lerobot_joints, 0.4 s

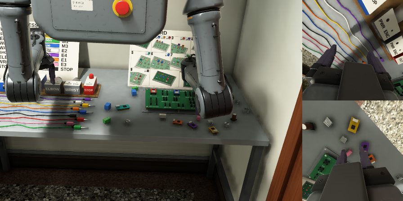R joints -22 13 -2 114 57 -99 78, 269 -365 66, -5 -7 -100, -77 63 -1, 40. L joints -7 0 10 110 7 -103 23, 380 320 103, 0 0 -100, 64 -77 0, 94. Torso joints 519. Base. Camera -847 -104 696, 88 -4 -47, -1 -100 5
{"right_j1.pos": -21.6, "right_j2.pos": 12.6, "right_j3.pos": -1.8, "right_j4.pos": 114.0, "right_j5.pos": 57.4, "right_j6.pos": -98.9, "right_j7.pos": 78.1, "right_grip.pos": 42, "left_j1.pos": -7.2, "left_j2.pos": 0.2, "left_j3.pos": 9.6, "left_j4.pos": 109.8, "left_j5.pos": 7.2, "left_j6.pos": -102.9, "left_j7.pos": 23.1, "left_grip.pos": 100, "t1.pos": 519.1, "forward.pos": 0.0, "left.pos": 0.0, "turn_left.pos": 0.0}

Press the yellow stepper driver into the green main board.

{"right_j1.pos": -24.7, "right_j2.pos": 8.4, "right_j3.pos": 8.2, "right_j4.pos": 112.7, "right_j5.pos": 68.7, "right_j6.pos": -99.6, "right_j7.pos": 84.8, "right_grip.pos": 42, "left_j1.pos": -7.2, "left_j2.pos": 0.3, "left_j3.pos": 9.6, "left_j4.pos": 109.9, "left_j5.pos": 7.2, "left_j6.pos": -103.0, "left_j7.pos": 23.2, "left_grip.pos": 100, "t1.pos": 518.8, "forward.pos": 0.0, "left.pos": 0.0, "turn_left.pos": 0.0}
